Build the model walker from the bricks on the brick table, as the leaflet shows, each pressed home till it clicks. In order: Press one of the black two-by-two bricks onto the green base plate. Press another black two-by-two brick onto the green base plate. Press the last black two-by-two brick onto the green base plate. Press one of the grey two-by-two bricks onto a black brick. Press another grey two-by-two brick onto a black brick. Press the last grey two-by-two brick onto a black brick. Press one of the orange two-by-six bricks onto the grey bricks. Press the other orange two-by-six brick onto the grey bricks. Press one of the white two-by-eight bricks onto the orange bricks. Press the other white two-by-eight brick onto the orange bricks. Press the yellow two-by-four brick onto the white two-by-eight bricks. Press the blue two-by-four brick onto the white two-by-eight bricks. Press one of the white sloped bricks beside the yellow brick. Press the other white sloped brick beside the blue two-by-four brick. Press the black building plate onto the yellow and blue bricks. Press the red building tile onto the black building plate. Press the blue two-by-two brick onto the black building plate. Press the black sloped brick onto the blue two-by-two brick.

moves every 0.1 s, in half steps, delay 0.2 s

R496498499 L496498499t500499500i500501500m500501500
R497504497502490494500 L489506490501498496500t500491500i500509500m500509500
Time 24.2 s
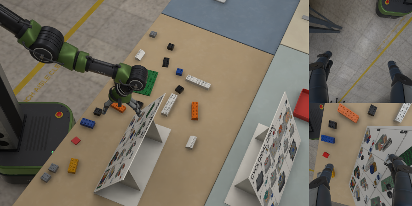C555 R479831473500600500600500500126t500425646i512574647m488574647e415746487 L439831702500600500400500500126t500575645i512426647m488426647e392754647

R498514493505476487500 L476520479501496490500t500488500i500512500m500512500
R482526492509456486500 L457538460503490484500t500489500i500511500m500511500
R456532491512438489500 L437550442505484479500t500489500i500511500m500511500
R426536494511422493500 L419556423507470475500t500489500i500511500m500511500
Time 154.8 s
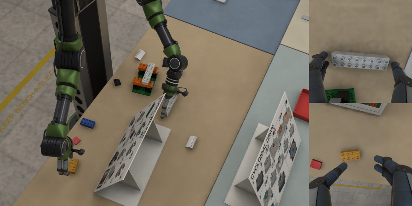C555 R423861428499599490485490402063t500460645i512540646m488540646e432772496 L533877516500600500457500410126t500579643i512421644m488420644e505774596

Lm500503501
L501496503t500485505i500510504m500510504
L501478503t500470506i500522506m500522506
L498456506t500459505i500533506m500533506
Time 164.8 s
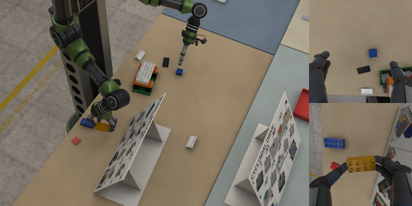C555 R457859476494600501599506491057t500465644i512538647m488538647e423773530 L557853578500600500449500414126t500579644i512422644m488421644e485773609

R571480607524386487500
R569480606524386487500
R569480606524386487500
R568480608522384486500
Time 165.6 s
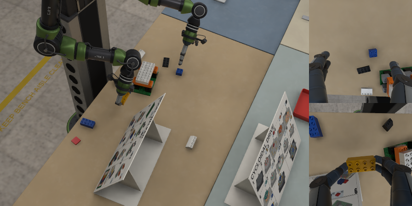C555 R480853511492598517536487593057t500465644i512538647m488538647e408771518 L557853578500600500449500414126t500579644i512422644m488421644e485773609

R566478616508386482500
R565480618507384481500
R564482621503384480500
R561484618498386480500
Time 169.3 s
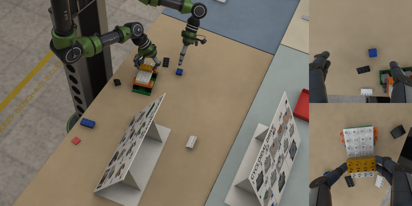C555 R505857557498600500404498528057t500465644i512539646m488539646e426774511 L557853578500600500449500414126t500579644i512422644m488421644e485773609

R498512499500502500500
R498502499
R498500499
hold
hold
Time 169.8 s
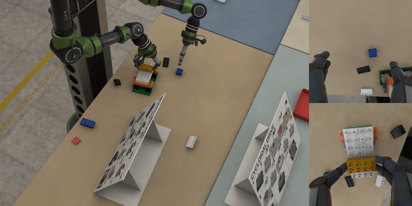C555 R505856557498600500404498529057t500465644i512539646m488539646e426774511 L557854578500600500449500414126t500579644i512422644m488421644e485774609

hold
R498500499t500526493i500477496m500477496
R498498499t500509498i500492499m500492499
Rt500499500i500501500m500501500
R498492499t500498500i500502500m500502500
R497470501t500498500i500503500m500503500
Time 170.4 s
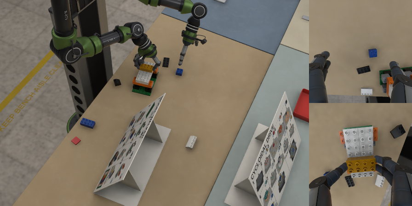C555 R505856557498600500404498529059t500464644i512539646m488539646e426774510 L557853578500600500449500414126t500579644i512422644m488421644e485773609

R497450497502504501500t500497500i500504500m500504500
R491446482509530503500t500486501i500510500m500510500
R483460463516560508500t500488501i500508500m500508500
R478482446524588510500i500505500m500505500
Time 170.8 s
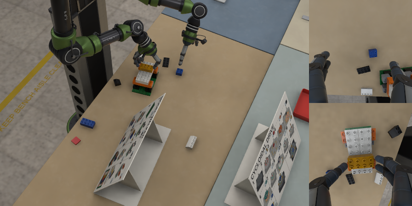C555 R505851557498600500405498530066t500460644i512543646m488543646e425774510 L557854578500600500449500414126t500579644i512422644m488421644e485773609

R473498436525604513500
R470506433525612513500
R467508431525614515500
R462508432523616514500
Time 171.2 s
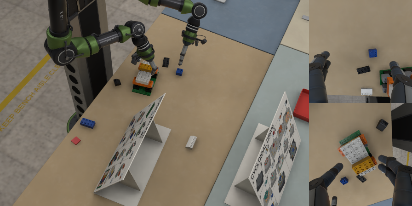C555 R502848549496599515429486569083t500449645i512550646m488550646e421773508 L557854578500600500449500414126t500579644i512422644m488421644e485773609

R461512436522616516500
R460516438519616517500
R461518440517614519500
R461518442515614518500
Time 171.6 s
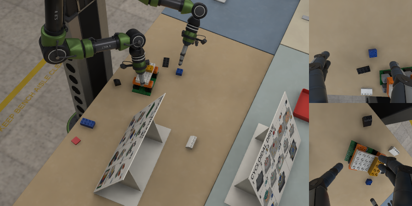C555 R496850538503595530487471595083t500449645i512550646m488550646e414772509 L557853578500600500449500414126t500579644i512422644m488421644e485773609

R460518444514616520500
R459520446512616519500
R459520446512616521500
R459520448509616522500
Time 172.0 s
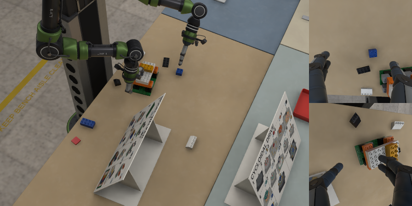C555 R491853529514593533549464579083t500449645i512550646m488550646e409771513 L557853578500600500449500414126t500579644i512422644m488421644e485773609

R460520450509616524500
R460520450509614524500
R459520452508614526500
R459520452507614528500
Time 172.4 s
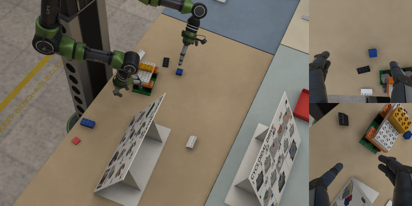C555 R484856520523594527591470529083t500449645i512550646m488550646e407771520 L557853578500600500449500414126t500579644i512422644m488421644e485773609

R461518453507614530500
R461518453507614530500
R461516455508614532500
R461516455510614533500
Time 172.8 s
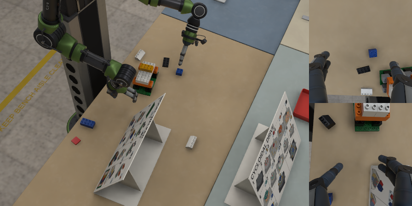C555 R478859512522596516593484466083t500449645i512550646m488550646e408770527 L557853578500600500449500414126t500579644i512422644m488421644e485773609

R461516455512612534500
R458514456512612534500
R456512457514612534500
R453510458516612533500
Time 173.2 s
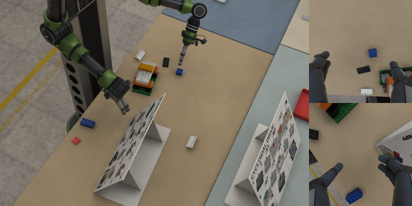C555 R472862504512599510555502417083t500449645i512550646m488550646e414771533 L557853578500600500449500414126t500579644i512422644m488421644e485773609

R453508458519612532500
R449506459519612530500
R443502463521612526500
R437498468518614521500
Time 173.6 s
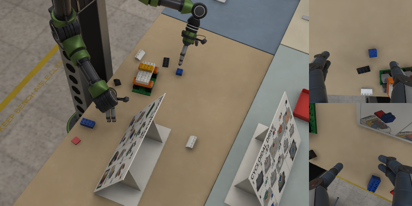C555 R464864497501599516493516401083t500449645i512550646m488550646e422772536 L557854578500600500449500414126t500579644i512422644m488421644e485773609

R433496473513616517500
R431494478504616514500
R429492484495616515500
R431492491485616518500
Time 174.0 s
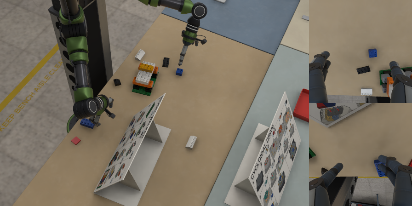C555 R454864492503597525434521428083t500449645i512550646m488550646e431772539 L557854578500600500449500414126t500579644i512422644m488421644e485773609

R434492496480614521500
R441490499478608522500
R449490499478600522500
R458494500480584521500
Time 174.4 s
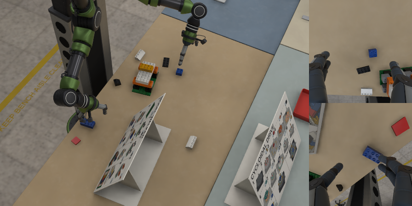C555 R443863490508599515402511483083t500449645i512550646m488550646e443769549 L557853578500600500449500414126t500579644i512422644m488421644e485773609

R466504501483568518500
R477516500488544511500
R487526502
R494522500497508503500
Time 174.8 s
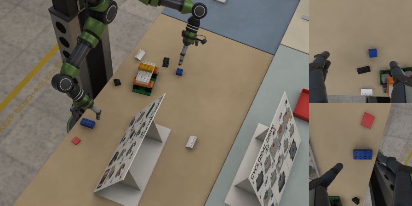C555 R437862489502600502404501529083t500449645i512550646m488550646e458763555 L557854578500600500449500414126t500579644i512422644m488421644e485773609

R496514499
hold
hold
R499500502
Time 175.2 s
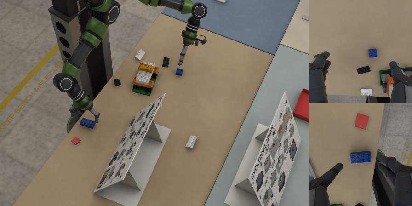C555 R436865489500600500406500535083t500449645i512550646m488550646e461763554 L557854578500600500449500414126t500579644i512422644m488421644e485773609

hold
R499510502
R497528501
R497544501
R498552499
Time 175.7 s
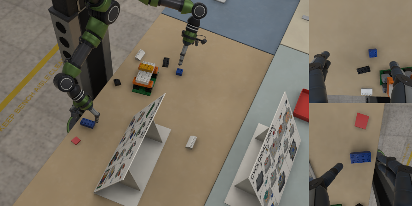C555 R436866489500600500406500535083t500449645i512550646m488550646e461763554 L557854578500600500449500414126t500579644i512422644m488421644e485773609

R498548499
R500538500
R499524502
hold
